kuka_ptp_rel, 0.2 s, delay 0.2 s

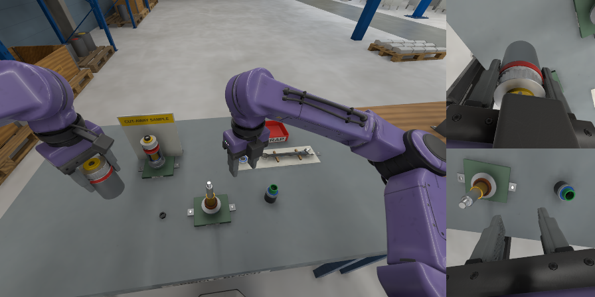R joints 97 37 106 111 -26 -136 -73, 417 -96 216, 0 -1 -100, 35 -94 0, 47. L joints 156 55 45 117 -20 -108 134, 407 242 247, 0 0 -100, 79 -61 0, 55. Torso joints 731. Base. Head -7 46. Camera 131 -9 588, 69 -8 -72, -12 -99 0

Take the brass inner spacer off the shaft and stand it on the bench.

R: PTP_REL {A1 -3.55, A2 -3.58, A3 -0.16, A4 -0.67, A5 -4.77, A6 1.41, A7 0.97}
L: PTP_REL {A1 -0.44, A2 0.01, A3 0.00, A4 0.32, A5 -0.65, A6 0.61, A7 -0.03}
L: GRIP(45.1)
SET_torso({t1 3.8})
